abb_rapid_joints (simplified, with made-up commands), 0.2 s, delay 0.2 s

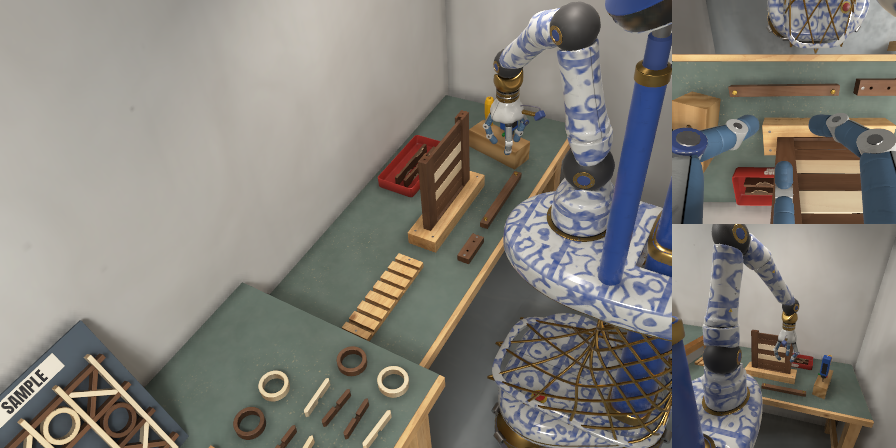R joints -9 7 -42 132 6 43 -98, 328 -165 236, 0 0 -100, 51 86 0, 51, tips 0 -34 147, 29 17 147, -29 17 147. Torso joints 536. Base. Camera -239 1207 1395, 49 -53 -69, -82 -55 -15
MoveAbsJ [-8.6,6.8,-42.0,131.8,6.5,43.2,-97.5], v10, fine, tool0;
g_MoveTo 51.4;
Set_thumb [0.0,-34.0,146.7];
Set_index [29.4,17.1,146.9];
Set_middle [-28.7,16.5,146.7];
Set_torso [536.0];
Set_base [0.0,0.0,0.0];

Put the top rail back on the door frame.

MoveAbsJ [3.0,24.2,-31.4,136.2,28.9,25.6,-118.3], v400, fine, tool0;
g_MoveTo 52.0;
Set_thumb [0.0,-34.2,146.7];
Set_index [29.8,17.3,146.9];
Set_middle [-29.0,16.6,146.7];
Set_base [0.0,0.1,0.0];
